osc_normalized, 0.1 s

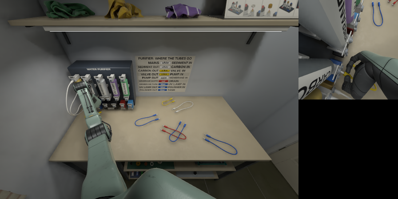R 773 -408 138, 75 -1 -66, -64 -26 -72, 0, tips 25 42 129, 30 67 132, 8 54 75, -14 52 67. Base. Head -63 43. Camera 68 -75 758, 33 -65 -68, -89 -45 0

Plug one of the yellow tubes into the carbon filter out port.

[-0.006, 0.000, 0.006, -0.013, -0.008, -0.015, 1.00, 0.003, 0.019, -0.013, 0.005, -0.013, -0.013, 0.000, 0.000, 0.000, 0.000, 0.000, 0.000, 0.000, 0.000, 0.000, 0.000, 0.000]
